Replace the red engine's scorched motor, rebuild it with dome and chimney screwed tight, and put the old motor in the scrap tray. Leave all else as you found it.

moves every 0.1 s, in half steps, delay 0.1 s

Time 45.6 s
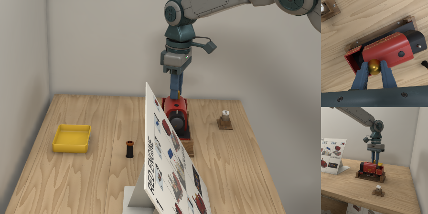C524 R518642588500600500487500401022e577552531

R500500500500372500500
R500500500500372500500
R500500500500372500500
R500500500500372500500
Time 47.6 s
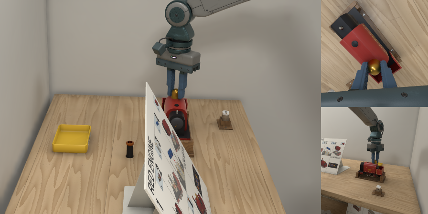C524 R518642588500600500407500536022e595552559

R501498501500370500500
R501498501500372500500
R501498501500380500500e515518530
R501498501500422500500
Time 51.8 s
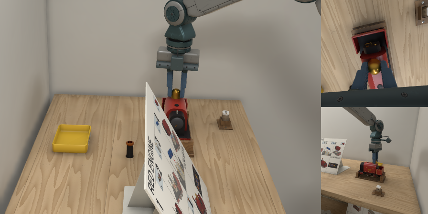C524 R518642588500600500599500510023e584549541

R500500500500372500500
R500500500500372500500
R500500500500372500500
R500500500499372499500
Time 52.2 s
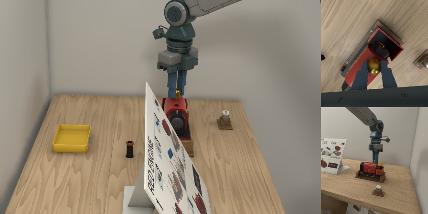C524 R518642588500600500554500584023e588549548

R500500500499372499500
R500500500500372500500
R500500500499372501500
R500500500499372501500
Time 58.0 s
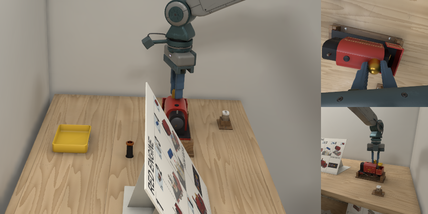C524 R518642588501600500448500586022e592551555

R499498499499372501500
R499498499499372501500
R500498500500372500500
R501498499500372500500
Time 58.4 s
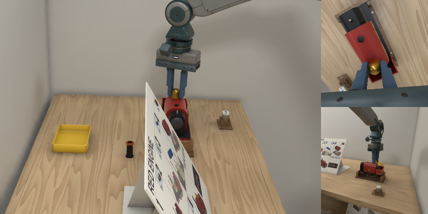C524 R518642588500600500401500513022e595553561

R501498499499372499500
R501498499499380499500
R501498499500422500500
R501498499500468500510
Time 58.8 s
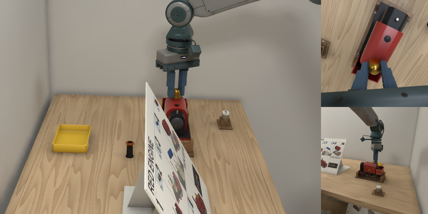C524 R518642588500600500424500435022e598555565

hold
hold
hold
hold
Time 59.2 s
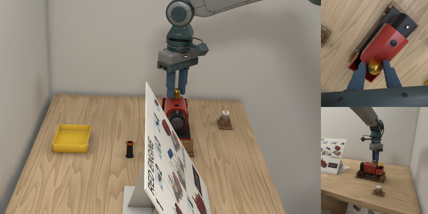C524 R518641588500600500428500430032e598555565

hold
R500500500500550500500e499498496
R500500500500598500500
R500500500500626500500
R500500500500628500500
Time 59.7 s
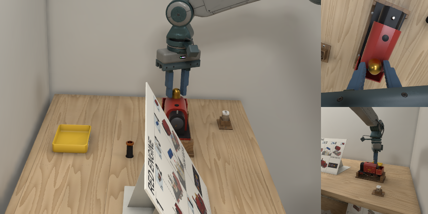C524 R518642588500600500403500477032e596554563

R500500500500628500500
R500498500500628500500
R501500499500628500500
R499498499500628500500
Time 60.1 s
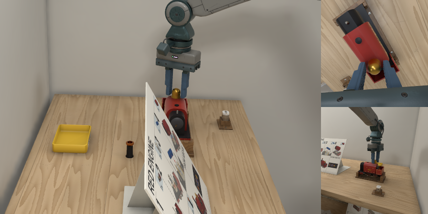C524 R518642588500600500421500562032e593551557

R500500500500628500500
R499500499500628500500e485494476
R501500499500628500500
R500500500500626500500
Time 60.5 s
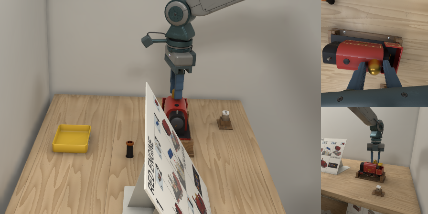C524 R518642588500600500499500600032e590549551

R500500500500626500500
R499500499500628500500
R501500499499628499500
R501500499499628499500
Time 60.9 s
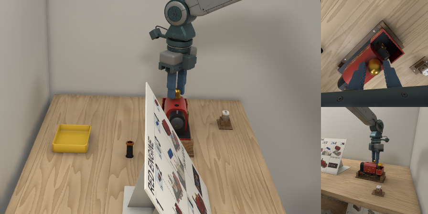C524 R518641588500600500577500564032e586549545

R500500500500628500500
R500500500501628499500
R500500500500628500500e485502476
R500500500500620500500
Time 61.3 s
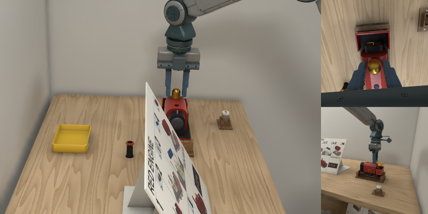C524 R518642588500600500598500480032e582549539

R500500500500578500500
R499500499500532500480
R500500500
hold
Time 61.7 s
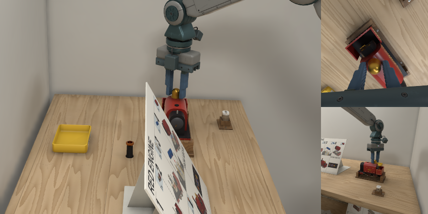C524 R518642588500600499585500447023e581549537

hold
R501500501500490500500
R501500501500450500500
R501500501500404500500
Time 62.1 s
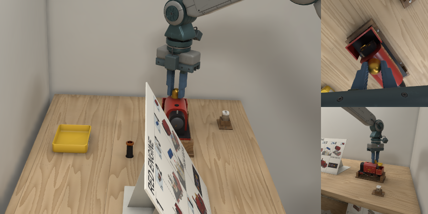C524 R518642588500600499591500459023e582549538

R501500501500378500500
R500498503500372500500
R499498501500372500500
R499498501500372500500
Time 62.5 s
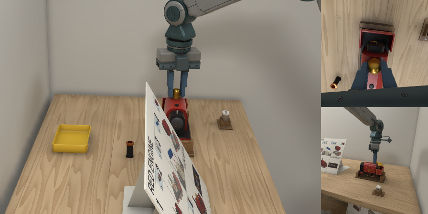C524 R518642588500600500590500543023e585549543

R499498501500372500500e522500534
R499498501500372500500
R499498501499372501500
R499498501499372501500
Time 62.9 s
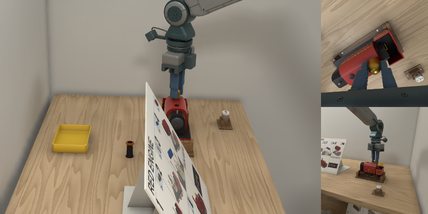C524 R518642588501600500524500597023e589549550

R497498500499372501500
R497498500499372501500
R497498500499372501500
R497498500499372501500
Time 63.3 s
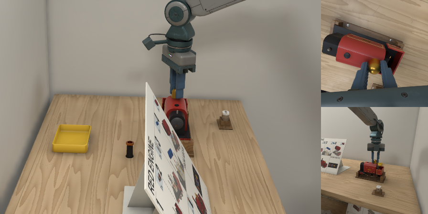C524 R518642588501600500439500579023e592550555

R499498499499372501500
R499498499500372500500
R499498499500372500500e518516533
R499498499500372500500
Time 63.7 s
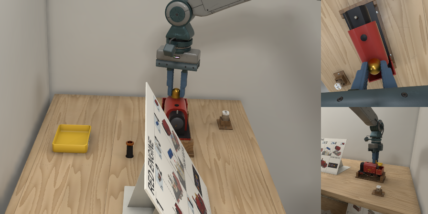C524 R518642588500600501400500502023e595553561

R501498499497372500500
R501498499499380499500
R501498499500422500500
R501500499500468500500
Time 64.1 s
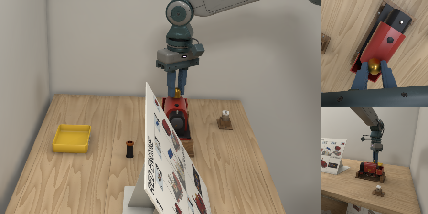C524 R518641588500600501427500432023e598556565

R501496499
R501492499
R501490499
hold
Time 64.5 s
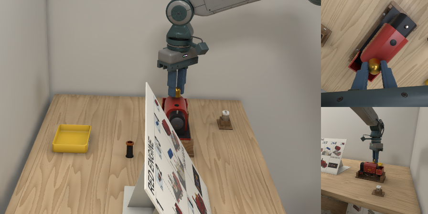C524 R518640588500600500429500430023e598555565

hold
hold
R516480499500524500500
R534464498500550500500
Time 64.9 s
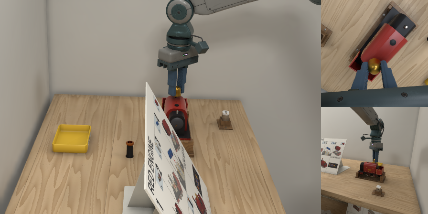C524 R518639588500600500425500434023e599554565

R564474494500576500500
R584504491500594500500
R591532490500604500500
R586546491500608500500
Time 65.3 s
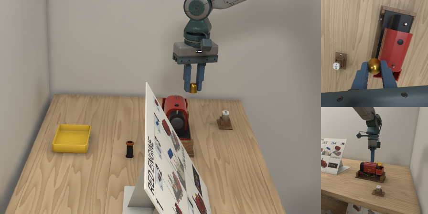C524 R533638587500600500401500489023e608542560

R575562491499608499500e517476483
R565574492499608499500
R552584494499608499500
R538586493500604500500
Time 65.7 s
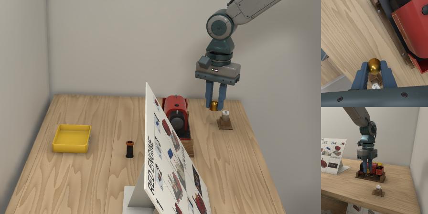C524 R547653585500600500420500561023e609539557

R523582497501592499500
R513568499501574499500
R503540500500542500500
R501514499500516500500
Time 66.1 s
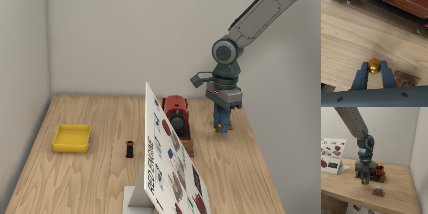C524 R550667585500600500461500592023e602543556

R501500501
hold
hold
R500508500
R500516500
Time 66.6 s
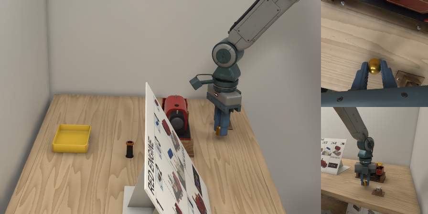C524 R550667585501600500462500592023e602543556

R500522500
R500518500
R500512500
hold
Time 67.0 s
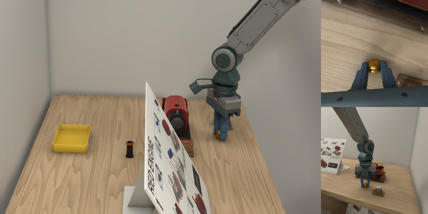C524 R550670585501600500462500592023e600545557

hold
R500500500
hold
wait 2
R500500500500500500512
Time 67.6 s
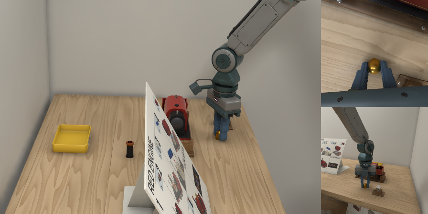C524 R550670585500600500462500592023e600545557

hold
hold
hold
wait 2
R499476499500502500540
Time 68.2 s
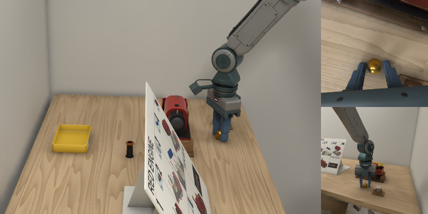C524 R550670585500600500462500592035e600545557

R499450499500512500540
R494420497501548501533
R489406497500588500500
R470400493500610500500
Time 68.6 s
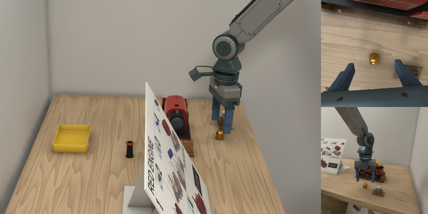C524 R549657584500600500492500600076e603537550

R456404490500618500500
R437418484500618500500
R420434481500618500500
R407458476499618499500
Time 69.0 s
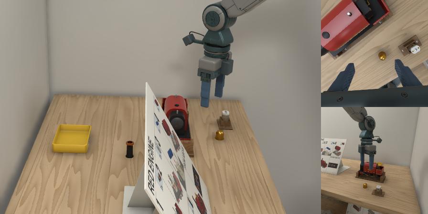C524 R538639582500600500568500574076e598534538

R401478476500616500500
R411502478500604500500e437544478
R428516484500586500500e448542487
R461516491500552500500
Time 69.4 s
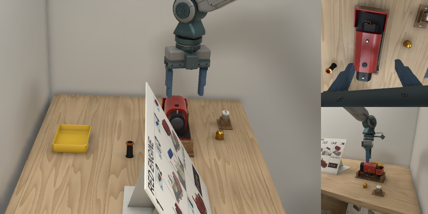C524 R520638577500600500599500510076e586542533

R484506496
R499500499501504501500
R501500501
hold
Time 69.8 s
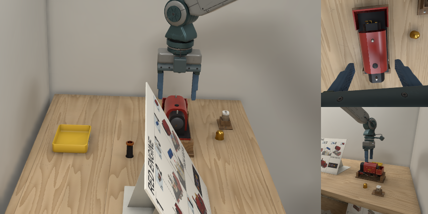C524 R518639577500600500600500501076e584543532

R501510501
R500532500
R500552500
R500560500500498500500
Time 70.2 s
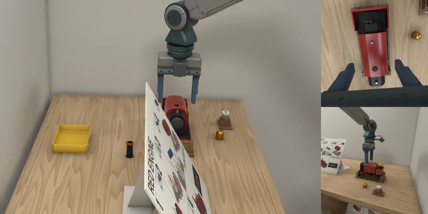C524 R518645577500600500600500501076e582545533

R500554500
R501550499
R500538500
hold
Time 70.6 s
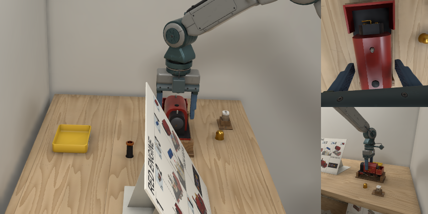C524 R518655577500600500600500502076e579550534

R500504500
hold
R500500500500500500471
R500498500
